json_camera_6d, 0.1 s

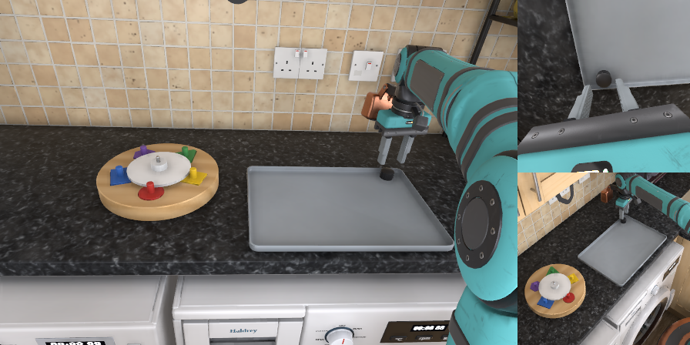R 328 -36 844, -4 84 55, -98 7 -19, 43. Camera 476, 5 -84 -55
{"arm": {"position": [0.328, -0.036, 0.844], "rotation": [0.194, 0.542, -0.818, -0.980, 0.070, -0.186], "gripper": 0.043}}

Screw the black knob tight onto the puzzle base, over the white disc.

{"arm": {"position": [0.327, -0.021, 0.853], "rotation": [0.194, 0.542, -0.818, -0.980, 0.069, -0.186], "gripper": 0.043}}
